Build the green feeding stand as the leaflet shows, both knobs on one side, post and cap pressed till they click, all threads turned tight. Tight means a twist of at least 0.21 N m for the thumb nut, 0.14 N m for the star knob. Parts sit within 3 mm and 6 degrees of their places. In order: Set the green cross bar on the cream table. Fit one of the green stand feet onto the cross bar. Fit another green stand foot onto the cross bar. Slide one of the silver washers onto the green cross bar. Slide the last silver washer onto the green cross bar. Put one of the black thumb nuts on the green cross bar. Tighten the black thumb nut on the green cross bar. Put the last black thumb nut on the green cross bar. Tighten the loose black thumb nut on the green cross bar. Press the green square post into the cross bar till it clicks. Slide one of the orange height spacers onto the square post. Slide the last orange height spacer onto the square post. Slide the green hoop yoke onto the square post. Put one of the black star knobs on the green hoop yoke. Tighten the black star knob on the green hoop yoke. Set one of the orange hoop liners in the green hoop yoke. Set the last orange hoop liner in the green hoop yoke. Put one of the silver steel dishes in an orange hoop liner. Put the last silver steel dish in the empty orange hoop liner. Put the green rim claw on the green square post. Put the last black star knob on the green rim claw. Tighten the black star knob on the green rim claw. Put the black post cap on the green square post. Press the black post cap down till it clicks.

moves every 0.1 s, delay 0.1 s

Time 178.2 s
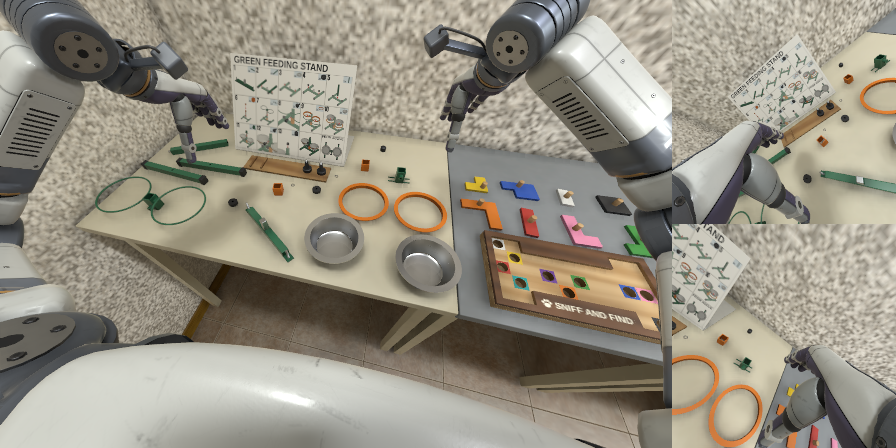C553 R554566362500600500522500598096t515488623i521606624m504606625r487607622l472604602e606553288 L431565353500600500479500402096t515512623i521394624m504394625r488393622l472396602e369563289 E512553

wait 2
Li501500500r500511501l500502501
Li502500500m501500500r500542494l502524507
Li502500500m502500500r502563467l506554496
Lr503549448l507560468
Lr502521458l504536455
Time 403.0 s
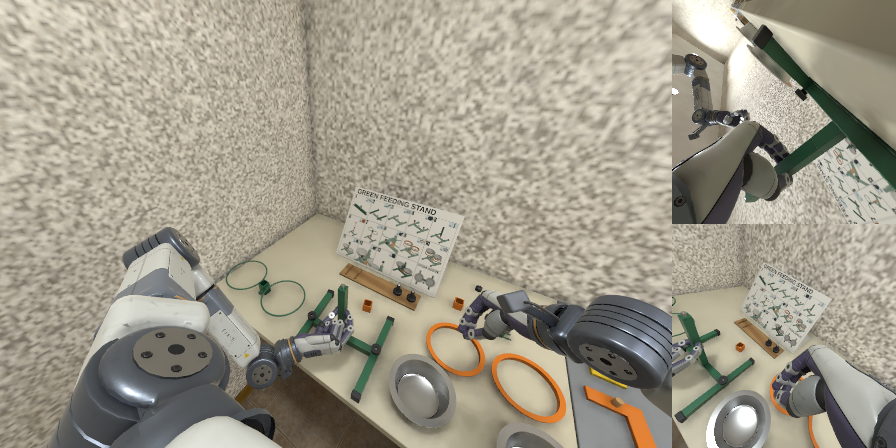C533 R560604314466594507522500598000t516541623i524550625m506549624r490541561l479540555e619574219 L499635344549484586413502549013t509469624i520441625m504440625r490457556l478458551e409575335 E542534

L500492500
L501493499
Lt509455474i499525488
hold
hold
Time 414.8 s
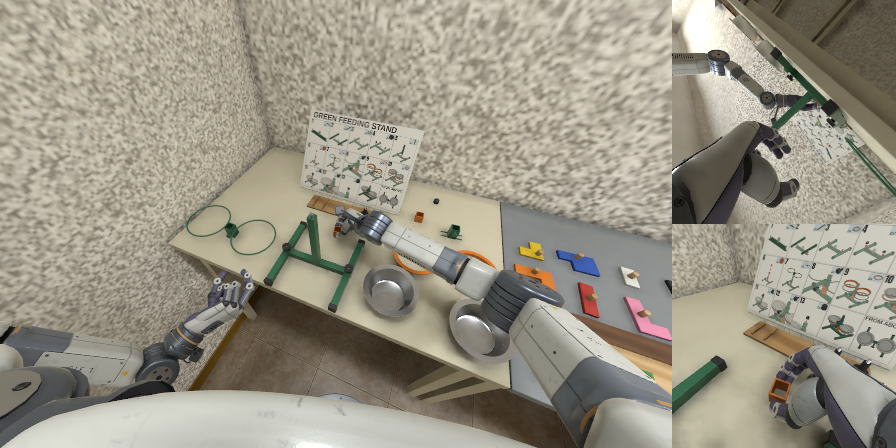C549 R497653376449586509516500599026t515525624i523566625m506565626r490540566l479539559e578600290 L431629319500485599400502500038t515480624i523427626m506427625r490460566l478460559e360567266 E508549

Rt500499500i500496500m500500499
Ri500496500
Rt500505499i500500499m500497499
Rt501512498i500499499m500494499r500500498l500500499
Rt501516497i499496499m500492498r500500497l500500497
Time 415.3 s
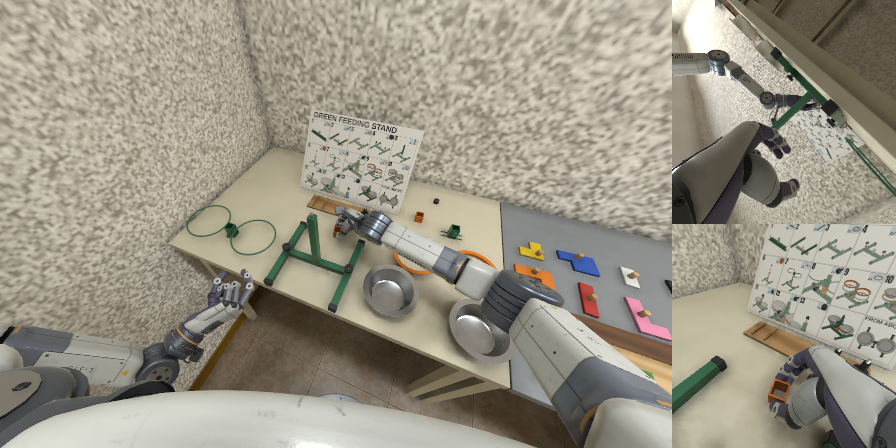C549 R497653376449586509516500599024t515525624i524565625m506563625r490540565l479539559e578600290 L431629319500485599400502500038t515480624i523427626m506427625r490460566l478460559e360567266 E508549

Rt501515496i499494498r500500497l501500497
R500499500m499491497r500500497e501496502
R500494500r500500497l501501498
R500486500r500500497l500500498
R500480500r500500497l500500498
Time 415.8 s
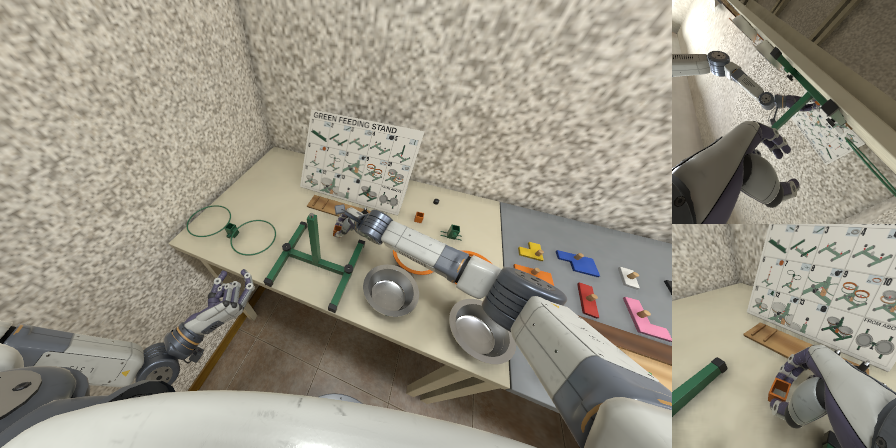C549 R498651376449586509516500599022t515526624i523564625m506563626r490540561l479540555e579599290 L431629319500485599400502500038t515480624i523427626m506427625r490460566l478460559e361567266 E508549

R500477500i500494499r500501497l500500498
R500482500
Rr500501498l500501498
hold
hold
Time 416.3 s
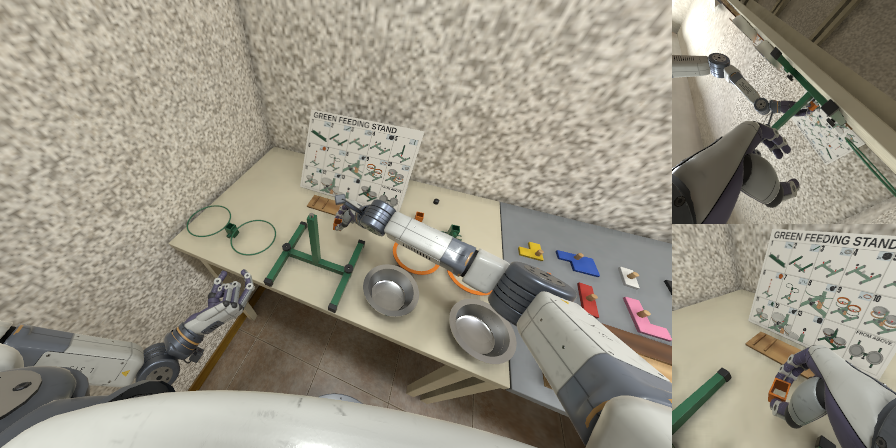C549 R498644376449586509516500599022t515526624i524564625m506563626r490541557l478541552e580596292 L431629319500485599400502500038t515480624i523427626m506427625r490460566l478460559e361567266 E508549

Rm500491496r499501499l500501499
R500498500
R499488500
R499476499500501500500
R498463497500502500500e507485507
R497453495500502500500e508481509
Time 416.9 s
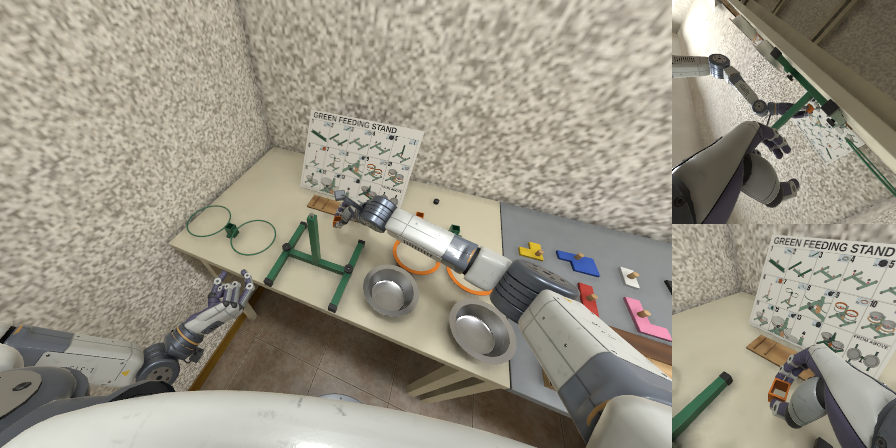C549 R497636375449586509517500598022t515526624i524564625m507563625r490542556l478542551e582593293 L431629319500485599400502500038t515480624i523427626m506427625r490460566l478460559e361567266 E508549

R495448492500502499500e506481509
R494449488500503499500e503482509
R491450484500503500500e501482509
R489453481500503500500e498482510
R486455477500503499500
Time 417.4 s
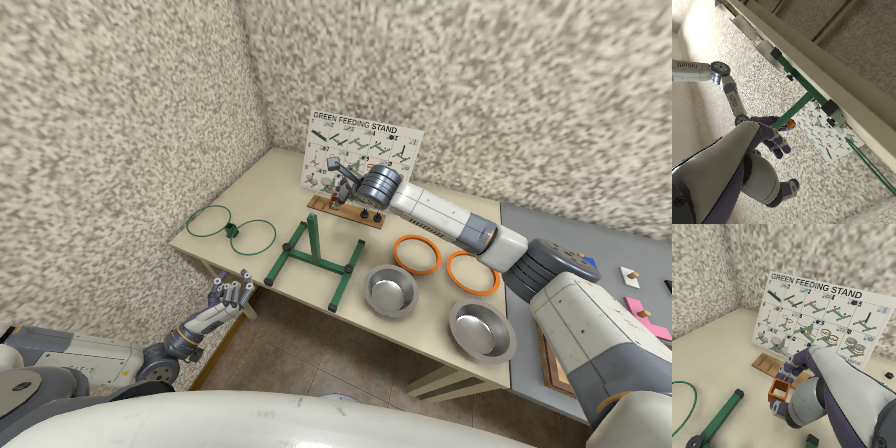C549 R494609369450586513523499597022t515526624i524564625m507563625r490542556l478542551e584583298 L431629319500485599400501500038t515480624i523427626m506427625r490460566l478460559e361567266 E508549

R483459472500503499500
R479466465500504499500
R478476462500505499500
R480492466501505499500e481497507
R484507473500505499500
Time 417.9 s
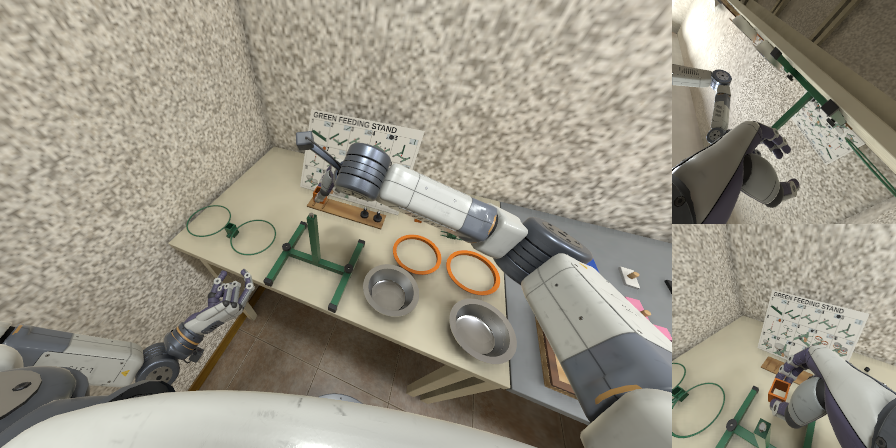C549 R484591352453586517530498595022t515526624i524564625m507563625r490542556l478542551e576578303 L431629319500485599400502500038t515480624i523427626m506427625r490460566l478460559e361567266 E508549

R491513485500504499500
R496513494
R499508498
hold
hold
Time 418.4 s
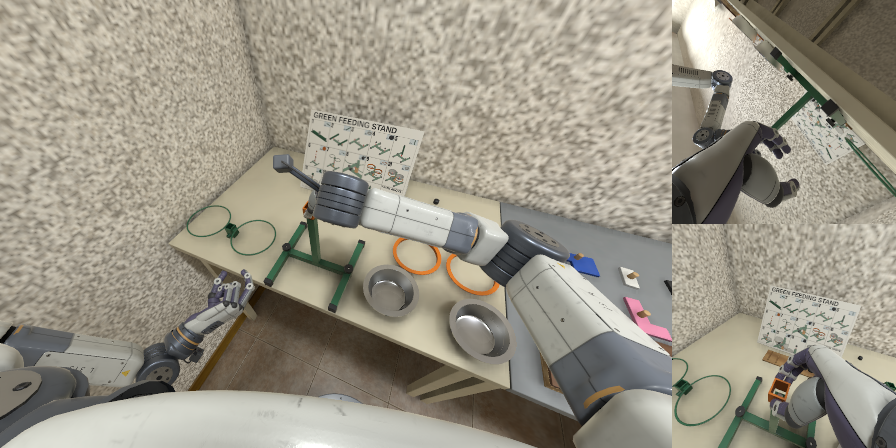C549 R481596346455587520535497594022t515526624i524564625m507563625r490542556l478542551e573581303 L431629319500485599400502500038t515480624i523427626m506427625r490460566l478460559e361567266 E508549

hold
hold
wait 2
R500503501
R500507501499501500500
R500508500
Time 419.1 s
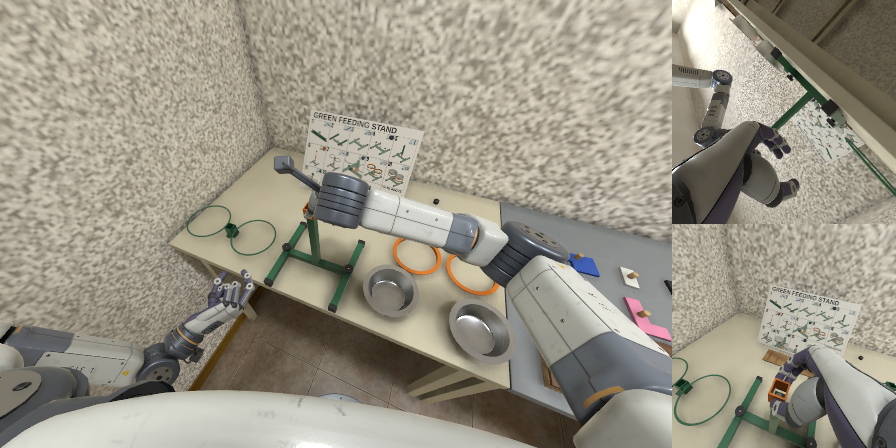C549 R481598346455587519535498594022t515526624i524564625m507563625r490542556l478542551e573582302 L431629319500485599400502500038t515480624i523427626m506427625r490460566l478460559e361567266 E508549

R500506500
hold
hold
hold
R499507500
R500514500
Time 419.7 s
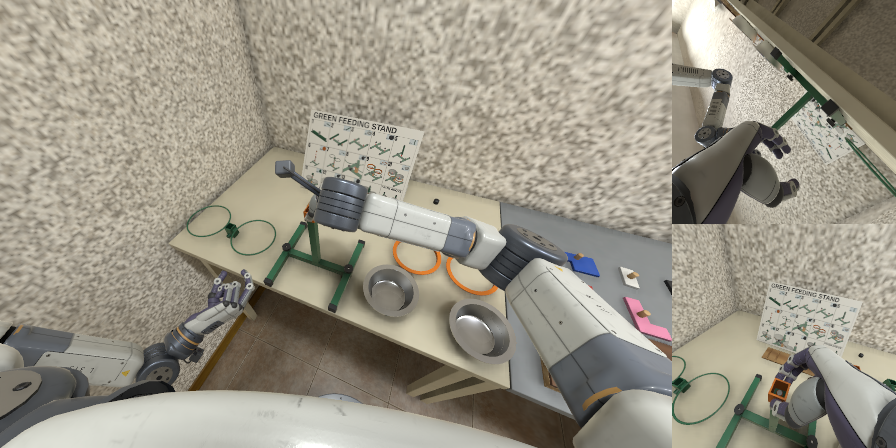C549 R481599346455587519536498593022t515526624i524564625m507563625r490542556l478542551e573583302 L431629319500485599400501500038t515480624i523427626m506427625r490460566l478460559e361567266 E508549

R500522500e504509495
R500528500e504511494
R500531500e504514492
R500531500e503514491
R500530500e502513492
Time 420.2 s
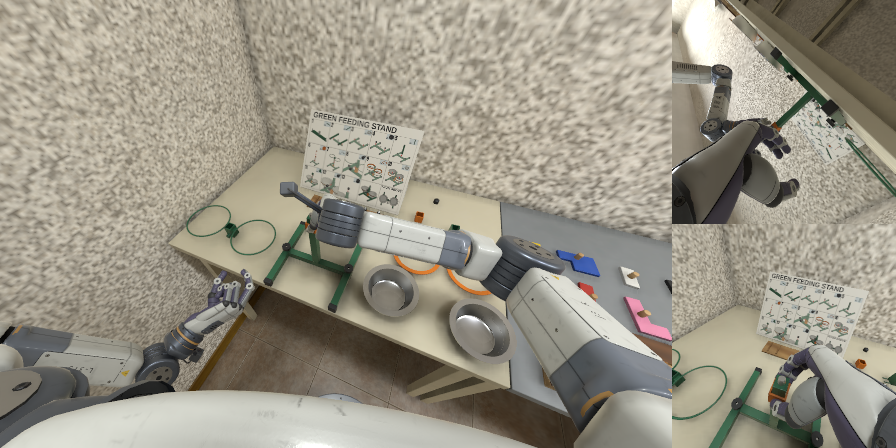C549 R481613346455587519535498593022t515526624i524564625m507563625r490542556l478542551e574589298 L431629319500485599400501500038t515480624i523427626m506427625r490460566l478460559e361567266 E508549

R500530500e502513492
R499531500e501513492
R499531501t501514497i499495499m499490496r500501499e501513491
R500531500e500513491
R500531500e500512492
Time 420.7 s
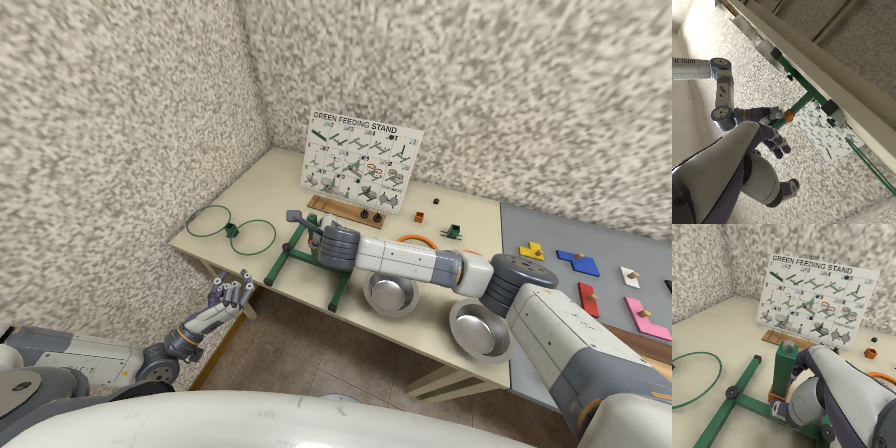C549 R481630346455587519535498594022t515526624i524564625m506563625r490542556l478542551e575597294 L431629319500485599400501500038t515480624i523427626m506427625r490460566l478460559e360567266 E508549

R499531500e499512492
R499529500e498511492
R500524500e499509493
R500519500e499507495
R499512500e499504497
